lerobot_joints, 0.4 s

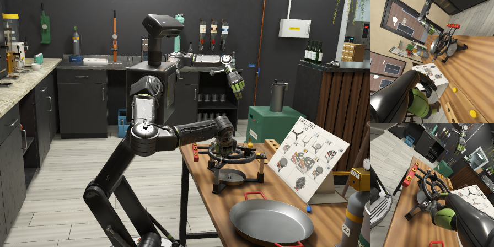R joints 30 70 -36 117 105 -64 -56, 364 -223 173, 7 11 -99, 6 99 11, 0, tips 33 78 94, 29 110 121, 5 40 64, -10 38 58, -22 38 54. L joints 44 99 -41 99 138 -64 -95, 404 429 311, 42 -3 -91, -14 99 -10, 26, tips 16 -26 125, 24 -67 125, 6 -67 125, -10 -40 66, -21 -39 60. Torso joints 457. Base. Camera 409 -1615 734, -14 95 -28, 99 16 5
{"right_j1.pos": 30.4, "right_j2.pos": 69.7, "right_j3.pos": -36.0, "right_j4.pos": 117.1, "right_j5.pos": 105.4, "right_j6.pos": -64.5, "right_j7.pos": -56.4, "right_grip.pos": 0, "right_thumb_x.pos": 32.7, "right_thumb_y.pos": 78.2, "right_thumb_z.pos": 94.3, "right_index_x.pos": 29.0, "right_index_y.pos": 109.6, "right_index_z.pos": 121.3, "right_middle_x.pos": 5.5, "right_middle_y.pos": 40.2, "right_middle_z.pos": 64.0, "right_ring_x.pos": -9.9, "right_ring_y.pos": 37.6, "right_ring_z.pos": 58.4, "right_little_x.pos": -21.7, "right_little_y.pos": 37.7, "right_little_z.pos": 54.4, "left_j1.pos": 43.8, "left_j2.pos": 99.0, "left_j3.pos": -41.3, "left_j4.pos": 98.9, "left_j5.pos": 138.2, "left_j6.pos": -64.3, "left_j7.pos": -95.4, "left_grip.pos": 27, "left_thumb_x.pos": 15.5, "left_thumb_y.pos": -26.0, "left_thumb_z.pos": 124.6, "left_index_x.pos": 23.7, "left_index_y.pos": -67.3, "left_index_z.pos": 125.4, "left_middle_x.pos": 6.3, "left_middle_y.pos": -67.5, "left_middle_z.pos": 125.0, "left_ring_x.pos": -9.9, "left_ring_y.pos": -39.9, "left_ring_z.pos": 65.8, "left_little_x.pos": -21.1, "left_little_y.pos": -38.7, "left_little_z.pos": 59.9, "t1.pos": 457.5, "forward.pos": 0.0, "left.pos": 0.0, "turn_left.pos": 0.0}

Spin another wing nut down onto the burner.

{"right_j1.pos": 26.4, "right_j2.pos": 70.1, "right_j3.pos": -38.1, "right_j4.pos": 118.9, "right_j5.pos": 102.7, "right_j6.pos": -59.6, "right_j7.pos": -57.2, "right_grip.pos": 0, "right_thumb_x.pos": 32.6, "right_thumb_y.pos": 78.3, "right_thumb_z.pos": 94.2, "right_index_x.pos": 29.4, "right_index_y.pos": 109.8, "right_index_z.pos": 121.3, "right_middle_x.pos": 5.5, "right_middle_y.pos": 39.9, "right_middle_z.pos": 64.7, "right_ring_x.pos": -9.9, "right_ring_y.pos": 37.6, "right_ring_z.pos": 58.2, "right_little_x.pos": -21.8, "right_little_y.pos": 37.1, "right_little_z.pos": 55.1, "left_j1.pos": 43.8, "left_j2.pos": 99.0, "left_j3.pos": -41.2, "left_j4.pos": 98.9, "left_j5.pos": 138.2, "left_j6.pos": -64.3, "left_j7.pos": -95.4, "left_grip.pos": 27, "left_thumb_x.pos": 15.2, "left_thumb_y.pos": -25.5, "left_thumb_z.pos": 124.2, "left_index_x.pos": 23.7, "left_index_y.pos": -67.7, "left_index_z.pos": 125.5, "left_middle_x.pos": 6.3, "left_middle_y.pos": -68.0, "left_middle_z.pos": 125.7, "left_ring_x.pos": -10.0, "left_ring_y.pos": -40.7, "left_ring_z.pos": 65.1, "left_little_x.pos": -20.8, "left_little_y.pos": -38.6, "left_little_z.pos": 60.0, "t1.pos": 457.5, "forward.pos": 0.0, "left.pos": 0.0, "turn_left.pos": 0.0}
